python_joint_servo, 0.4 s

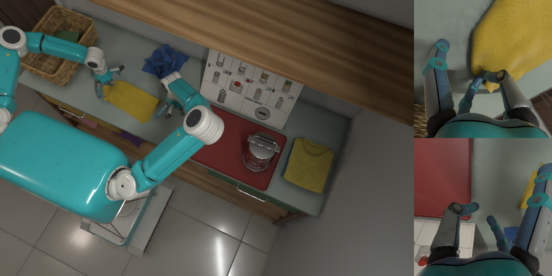R joints 123 61 -123 113 115 -58 8, 429 -236 129, 0 -1 -100, 65 76 0, 24, tips 0 -19 123, 96 0 108, 0 19 123, -96 0 108. L joints 94 47 -98 101 -84 66 -27, 453 156 25, -1 0 -100, -12 -99 0, 0, tips 0 4 121, 75 0 122, 0 -9 121, -76 0 122. Torso joints 381. Base. Camera -44 -583 1330, 31 14 -94, 40 -92 0
right.servo_j([2.142, 1.069, -2.144, 1.971, 2.010, -1.008, 0.139])
right.gripper.move(0.024)
right.move_thumb(0.000, -0.019, 0.123)
right.move_index(0.096, 0.000, 0.108)
right.move_middle(0.000, 0.019, 0.123)
right.move_ring(-0.096, 0.000, 0.108)
left.servo_j([1.632, 0.813, -1.712, 1.758, -1.474, 1.157, -0.468])
left.gripper.move(0.000)
left.move_thumb(0.000, 0.004, 0.121)
left.move_index(0.075, 0.000, 0.122)
left.move_middle(0.000, -0.009, 0.121)
left.move_ring(-0.076, 0.000, 0.122)
torso.move(0.381)
base.move(0.000, 0.000, 0.000)

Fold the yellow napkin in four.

right.move_index(0.096, 0.000, 0.109)
left.servo_j([1.629, 0.811, -1.713, 1.756, -1.478, 1.154, -0.467])
left.move_thumb(0.000, -0.007, 0.112)
left.move_index(0.081, 0.000, 0.119)
left.move_middle(0.000, 0.011, 0.105)
left.move_ring(-0.082, 0.000, 0.119)
